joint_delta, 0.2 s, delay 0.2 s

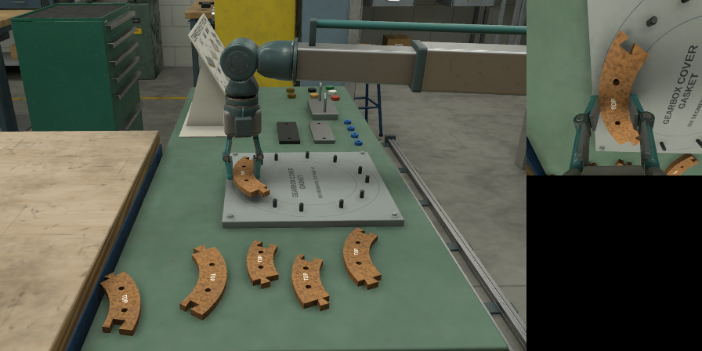R joints 6 91 198 191 0 -91 79, 893 -95 46, 0 0 -100, -100 -9 0, 41. Torso joints 616. Base. Camera 870 862 473, -2 -91 -42, -100 2 0

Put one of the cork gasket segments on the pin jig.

R500493500500500507500491 B500500500
